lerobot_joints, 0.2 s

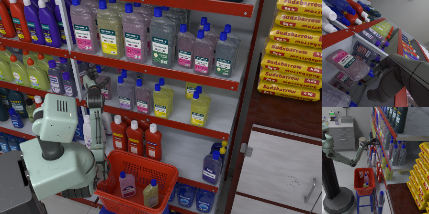R joints -62 39 115 10 -68 -91, 417 647 1279, 82 56 -9, -56 83 0, 52, tips 20 21 149, 27 92 150, 6 92 149, -17 93 146. Torso joints 609. Base. Camera -6 -753 2247, 38 67 -64, 87 -50 0
{"j1.pos": -62.4, "j2.pos": 38.8, "j3.pos": 114.8, "j4.pos": 9.5, "j5.pos": -67.9, "j6.pos": -91.3, "grip.pos": 45, "thumb_x.pos": 19.6, "thumb_y.pos": 20.5, "thumb_z.pos": 148.8, "index_x.pos": 27.0, "index_y.pos": 92.0, "index_z.pos": 150.1, "middle_x.pos": 5.6, "middle_y.pos": 91.8, "middle_z.pos": 149.4, "ring_x.pos": -16.7, "ring_y.pos": 92.7, "ring_z.pos": 145.7, "t1.pos": 608.7, "forward.pos": 0.0, "left.pos": 0.0, "turn_left.pos": 0.0}

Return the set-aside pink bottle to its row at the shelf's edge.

{"j1.pos": -55.9, "j2.pos": 37.4, "j3.pos": 120.2, "j4.pos": 18.1, "j5.pos": -73.9, "j6.pos": -92.6, "grip.pos": 45, "thumb_x.pos": 19.8, "thumb_y.pos": 21.5, "thumb_z.pos": 148.2, "index_x.pos": 26.9, "index_y.pos": 92.0, "index_z.pos": 150.2, "middle_x.pos": 5.6, "middle_y.pos": 92.4, "middle_z.pos": 149.9, "ring_x.pos": -16.7, "ring_y.pos": 92.7, "ring_z.pos": 145.7, "t1.pos": 608.7, "forward.pos": 0.1, "left.pos": 0.0, "turn_left.pos": 0.0}
